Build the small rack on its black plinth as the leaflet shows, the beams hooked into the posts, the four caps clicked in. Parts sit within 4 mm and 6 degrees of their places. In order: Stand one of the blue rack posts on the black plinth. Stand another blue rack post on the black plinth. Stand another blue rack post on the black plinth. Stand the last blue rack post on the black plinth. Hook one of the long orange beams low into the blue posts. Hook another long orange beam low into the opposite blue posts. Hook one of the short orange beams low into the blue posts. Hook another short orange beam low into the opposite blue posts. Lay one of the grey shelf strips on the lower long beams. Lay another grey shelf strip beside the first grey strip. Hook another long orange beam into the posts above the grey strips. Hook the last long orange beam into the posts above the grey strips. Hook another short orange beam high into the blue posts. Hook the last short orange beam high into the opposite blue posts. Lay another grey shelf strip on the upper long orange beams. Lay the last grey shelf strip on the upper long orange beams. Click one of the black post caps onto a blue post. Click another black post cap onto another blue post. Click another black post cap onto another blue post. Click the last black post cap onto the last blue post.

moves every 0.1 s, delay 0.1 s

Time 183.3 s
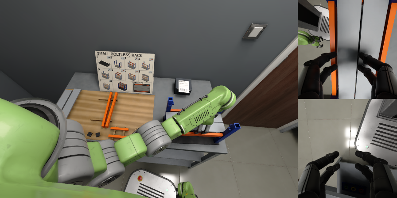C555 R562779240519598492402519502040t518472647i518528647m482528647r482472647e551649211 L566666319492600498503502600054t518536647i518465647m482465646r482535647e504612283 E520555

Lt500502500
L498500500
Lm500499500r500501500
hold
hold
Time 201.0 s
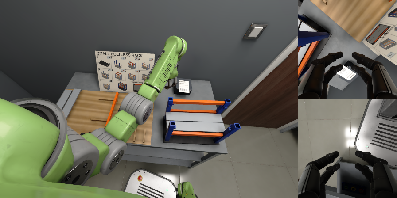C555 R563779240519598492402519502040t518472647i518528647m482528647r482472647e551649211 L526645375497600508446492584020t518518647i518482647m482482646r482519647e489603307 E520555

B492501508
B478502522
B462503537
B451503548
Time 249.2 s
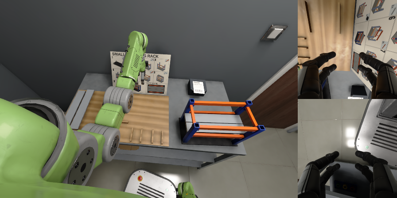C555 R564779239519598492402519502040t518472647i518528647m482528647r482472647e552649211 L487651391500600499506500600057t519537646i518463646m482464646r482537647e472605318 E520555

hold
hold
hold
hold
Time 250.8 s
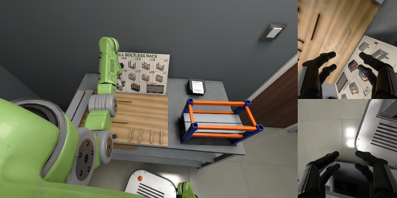C555 R563779240519598492402519502040t518472647i518528647m482528647r482472647e551649211 L445657388501600500455500589057t519537646i518463646m482464646r482537647e451613312 E520555

L443509480500477500500
L444509477500477501500
L446509474499477501500
L447509471499477501500
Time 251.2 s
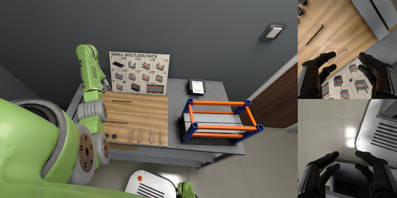C555 R563779240519598492402519502040t518472647i518528647m482528647r482472647e551649211 L420662379501600500427501568057t519537646i518463646m482464646r482537647e441617307 E520555

L448510468500477501500
L451509467500477501500
L456508465500478501500
L460508465500479501500
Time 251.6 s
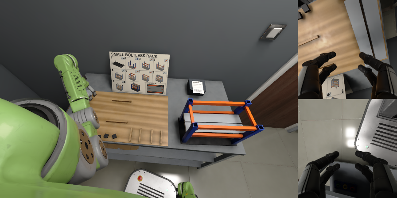C555 R563779240519598492402519502040t518472647i518528647m482528647r482472647e551649211 L398666365501600500408501538057t519537646i518463646m482464646r482537647e433622299 E520555

L466508468499481500500
L472508474499484500500
L481513485500489501500
L490517496500494501500
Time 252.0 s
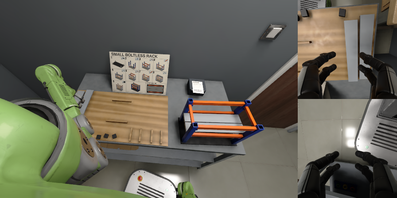C555 R563779240519598492402519502040t518472647i518528647m482528647r482472647e551649211 L383670353501600500401501512057t519537646i518463646m482464646r482537647e429625294 E520555

L496515503500497501500
L500511505
L502505503
hold
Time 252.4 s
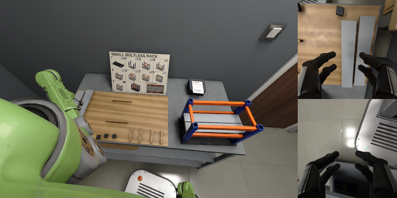C555 R563779240519598492402519502040t518472647i518528647m482528647r482472647e551649211 L382677354500600500400500508057t519537646i518463646m482464646r482537647e429626295 E520555

hold
hold
hold
hold
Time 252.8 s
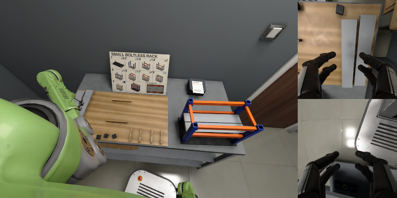C555 R563779240519598492402519502040t518472647i518528647m482528647r482472647e551649211 L382677354500600500400500508057t519537646i518463646m482464646r482537647e429626295 E520555

hold
L501505504
L502512509
L503517514
L503520516
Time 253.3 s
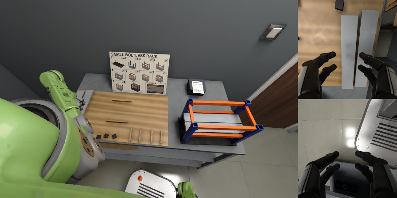C555 R563779240519598492402519502040t518472647i518528647m482528647r482472647e551649211 L382682358500600499400500509057t519537646i518463646m482464646r482537647e428626297 E520555

L503521516
L503519514
L502516510
L502514505
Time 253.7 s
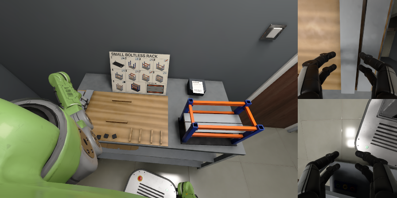C555 R563779240519598492402519502040t518472647i518528647m482528647r482472647e551649211 L383691365500600499400500508057t519537646i518463646m482463646r482537647e427625302 E520555

L501512501
L501509499
L503504499
L506501499
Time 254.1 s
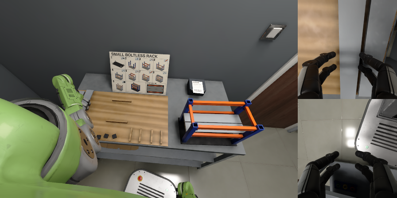C555 R563779240519598492402519502040t518472647i518528647m482528647r482472647e551649211 L383695365500600500400500508058t519537646i518463646m482463646r482537647e427626302 E520555

L507500498
L507500498r500499500
L507500498
L506499498
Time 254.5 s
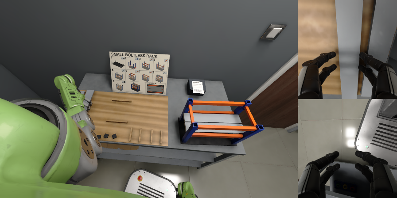C555 R563779240519598492402519502040t518472647i518528647m482528647r482472647e551649211 L386695365500600500400500508058t519537646i518463646m482463646r482538646e429627301 E520555

L502498499
L498497499
L495499499
L495501499
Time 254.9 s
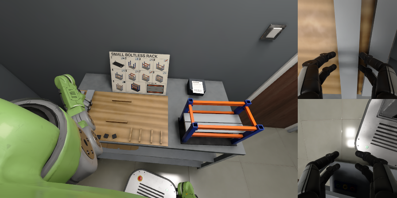C555 R563779240519598492402519502040t518472647i518528647m482528647r482472647e551649211 L386695365500600500400500508058t519537646i518463646m482463646r482537647e428627301 E520555

L497503499
L500504499
L501503499
hold
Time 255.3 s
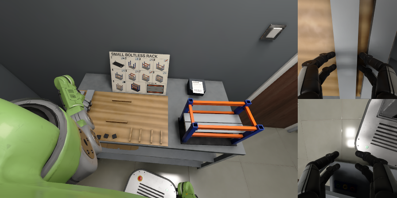C555 R563779240519598492402519502040t518472647i518528647m482528647r482472647e551649211 L385697365500600500400500508059t519537646i518462646m482463646r482537647e428627302 E520555

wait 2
Lt500495500i500505500m500505500r500495500
Lt500490500i500500501
Lt500495500r500495500
Lt499500500i500502500m500501500r500499500
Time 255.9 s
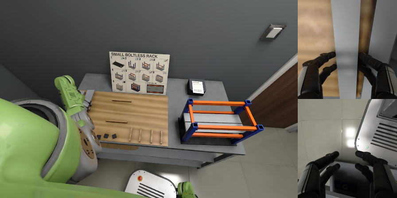C555 R563779240519598492402519502040t518472647i518528647m482528647r482472647e551649211 L385697365500600500400500508053t519532647i518463647m482465647r482534647e428627302 E520555

Lt500498499i500510498m500507499r500494499
Lt500493499i500514498m500513498r500489498
Lt500490498i500514497m500516497r500485497
Li500513498
L498496499t500491498m500514497
L495492499
L494485500
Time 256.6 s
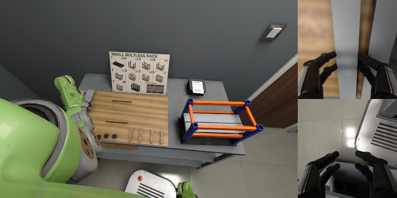C555 R563779240519598492402519502040t518472647i518528647m482528647r482472647e551649211 L384696365500600500400500508051t518532646i518465647m482467646r482533647e427626302 E520555

L495480500
L498473500
L503468500500501500500
L514467504500503499500
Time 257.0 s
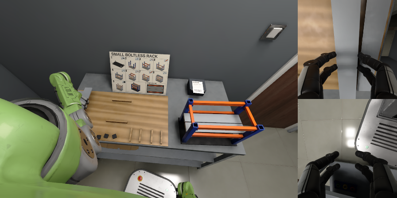C555 R563779240519598492402519502040t518472647i518528647m482528647r482472647e552649211 L383687365500600500400500509051t518532646i518465647m482467646r482533647e427624302 E520555

L529469510499506499500
L542473514499508499500
L549477516499509499500
L551479515499510499500
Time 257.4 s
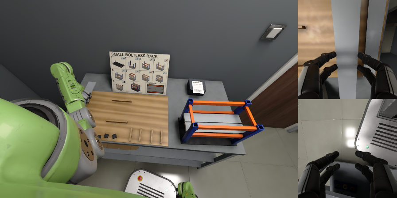C555 R563779240519598492402519502040t518472647i518528647m482528647r482472647e552649211 L396675370501600500402501518051t518532646i518465647m482467646r482533647e434623304 E520555

L552479513499511499500
L553479512499511499500
L553478511499511499500
L553479509499511499500
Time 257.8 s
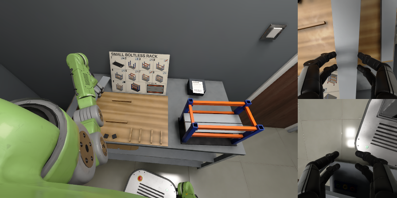C555 R563779240519598492402519502040t518472647i518528647m482528647r482472647e551649211 L418666376501600498406502533051t518532646i518465647m482467646r482533647e443620307 E520555

L553479507499510499500
L554480505499511499500e521485505
Re500500500 L553480504499511499500e521480504
L554480503499511499500e521478503
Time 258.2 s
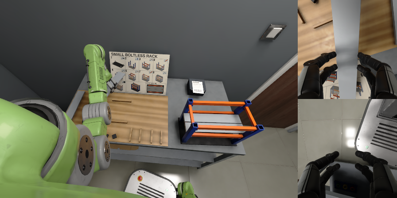C555 R563780240519598492402519502040t518472647i518528647m482528647r482472647e551649211 L441658380501600497412503548051t518532646i518465647m482467646r482533647e452615308 E520555

Re500502497 L554480501499511499500e522477502
L553479500500511499500e522479502
L553481497499511500500e522480501
Re500500500 L553481497500511500500e522479502
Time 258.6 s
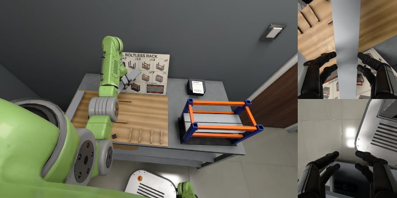C555 R563780240519598492402519502040t518472647i518528647m482528647r482472647e551648212 L464650381501600496422503562051t518532646i518465647m482467646r482533647e462605309 E520555

L553483495500511500500e522481501
L553483493500512500500e523483501
Re500501499 L553481492500512499500e523484502
L553484490500511499500e524487502
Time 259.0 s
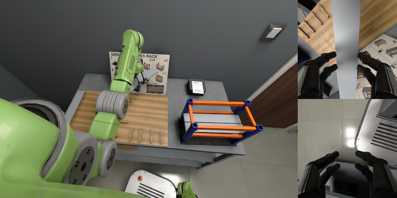C555 R563780240519598492402519502040t518472647i518528647m482528647r482472647e551649211 L488643379499600495434503575051t518532646i518465647m482467646r482533647e472598309 E520555

L553484489500511500500
L553485487500511500500
L553487485500511499500
L552487484501511499500
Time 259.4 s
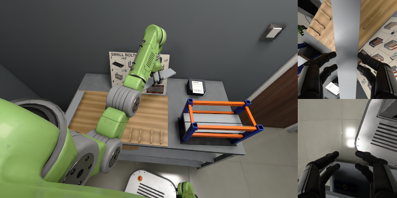C555 R563779240519598492402519502040t518472647i518528647m482528647r482472647e551649211 L511637374498600495447503585051t518532646i518465647m482467646r482533647e483593309 E520555

L551487482501511500500
L551488481501511500500
L551489479500510499500
L550490477500510499500
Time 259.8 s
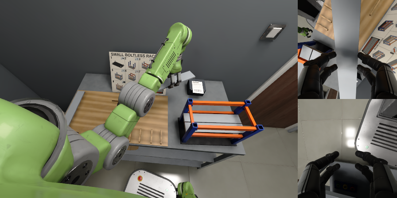C555 R563779240519598492402519502040t518472647i518528647m482528647r482472647e551649211 L534632367497600496462502593051t518532646i518465647m482467646r482533647e495588307 E520555

L549491476501510499500
L548492474501510499500
L547493472501510498500
L547494471501510498500
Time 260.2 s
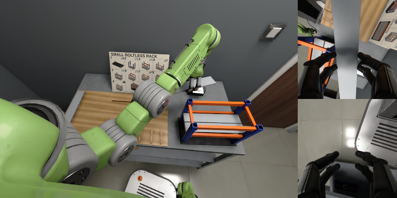C555 R562779240519598492402519502040t518472647i518528647m482528647r482472647e551649211 L556629356497600497477502597051t518532646i518465647m482467646r482533647e507585304 E520555

L546494470501510498500
L544495468501510498500e525492488
L543497467501509498500e524491487
L539497468501509498500
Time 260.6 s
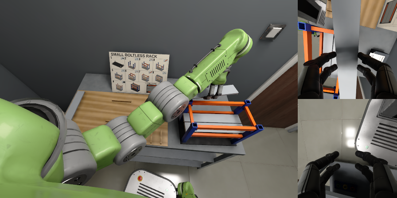C555 R562780240519598492402519502040t518472647i518528647m482528647r482472647e550649211 L576627343498600499492501600051t518532646i518465647m482467646r482533647e518582299 E520555

L534498470500508498500
L526503476500506498500
L517510484501504498500
L508514492
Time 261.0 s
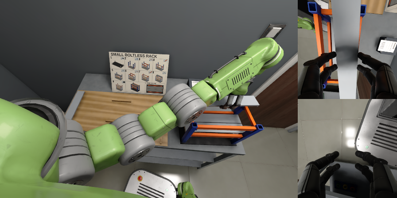C555 R562780240519598492402519502040t518472647i518528647m482528647r482472647e550649211 L590629332499600499503501600051t518532646i518465647m482467646r482533647e525581295 E520555

L501513497
L498509499
hold
hold
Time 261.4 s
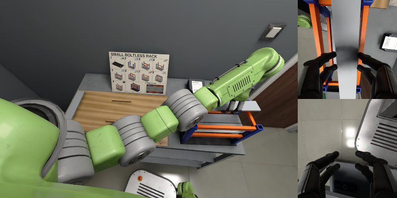C555 R562779240519598492402519502040t518472647i518528647m482528647r482472647e550649211 L592634330500600500504500600051t518532646i518465647m482467646r482533647e525584294 E520555

hold
hold
Li499512499m499514497r499486497
L496498501
hold
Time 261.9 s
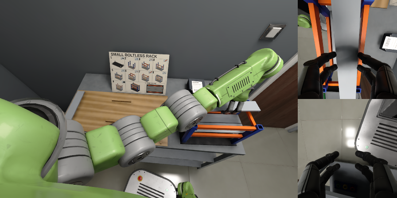C555 R562779240519598492402519502040t518472647i518528647m482528647r482472647e550649211 L592634330500600500504500600051t518532646i518465647m482467646r482533647e525584294 E520555

hold
hold
hold
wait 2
L498503499500502500500
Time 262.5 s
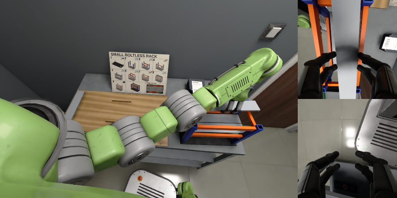C555 R562779240519598492402519502040t518472647i518528647m482528647r482472647e550649211 L592634330500600500504500600051t518532646i518465647m482467646r482533647e525584294 E520555

L498507499501504501500
L499509499504503501500
L500508498506501501500
L499507498508501501500
